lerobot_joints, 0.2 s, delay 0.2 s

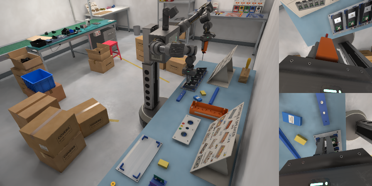R joints 112 40 -116 134 -71 5 92, 399 -266 107, 0 -1 -100, -100 3 0, 8. L joints 132 37 -110 134 -71 28 152, 390 236 245, 0 0 -100, -55 -83 0, 42. Torso joints 678. Base. Camera 765 -1593 931, -46 68 -57, 85 52 -6
{"right_j1.pos": 112.1, "right_j2.pos": 40.3, "right_j3.pos": -115.7, "right_j4.pos": 134.1, "right_j5.pos": -71.1, "right_j6.pos": 4.6, "right_j7.pos": 92.2, "right_grip.pos": 7, "left_j1.pos": 132.5, "left_j2.pos": 37.1, "left_j3.pos": -110.0, "left_j4.pos": 134.1, "left_j5.pos": -71.2, "left_j6.pos": 28.5, "left_j7.pos": 152.5, "left_grip.pos": 38, "t1.pos": 678.4, "forward.pos": 0.0, "left.pos": 0.0, "turn_left.pos": 0.0}

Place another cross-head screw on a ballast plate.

{"right_j1.pos": 108.8, "right_j2.pos": 22.8, "right_j3.pos": -110.4, "right_j4.pos": 127.8, "right_j5.pos": -69.5, "right_j6.pos": 6.0, "right_j7.pos": 104.5, "right_grip.pos": 0, "left_j1.pos": 132.6, "left_j2.pos": 37.1, "left_j3.pos": -109.9, "left_j4.pos": 134.2, "left_j5.pos": -71.2, "left_j6.pos": 28.6, "left_j7.pos": 152.6, "left_grip.pos": 29, "t1.pos": 679.0, "forward.pos": 0.0, "left.pos": 0.0, "turn_left.pos": 0.0}
